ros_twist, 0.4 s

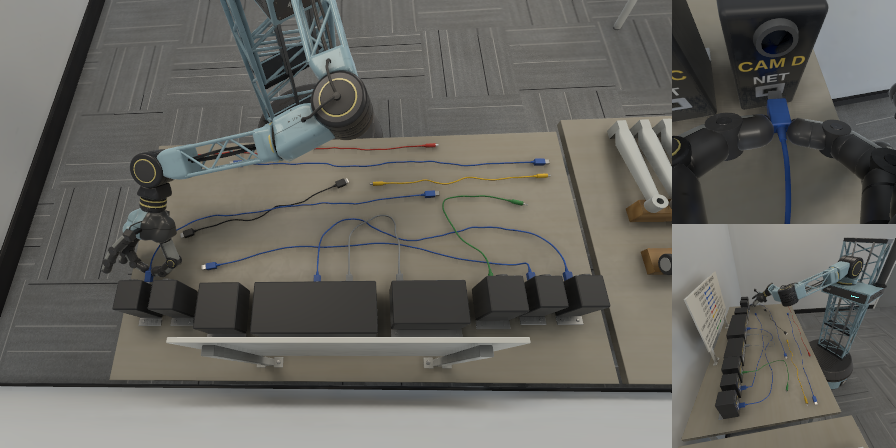R 480 -715 50, 48 -61 -64, -74 -67 9, 10, tips 0 -20 159, 30 94 176, 0 13 160, -30 94 176. Base. Camera 992 -383 976, -36 14 -92, 53 85 -7

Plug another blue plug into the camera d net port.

twist: {linear: {x: -0.028, y: 0.016, z: -0.010}, angular: {x: 0.00, y: 0.00, z: 0.00}}
gripper: {position: 0.000}
thumb: {thumb_x: 0.000, thumb_y: -0.015, thumb_z: 0.008}
index: {index_x: 0.000, index_y: 0.002, index_z: -0.002}
middle: {middle_x: 0.000, middle_y: 0.018, middle_z: 0.013}
ring: {ring_x: 0.000, ring_y: 0.000, ring_z: -0.001}
cmd_vel: {linear: {x: 0.000, y: 0.000}, angular: {z: 0.000}}
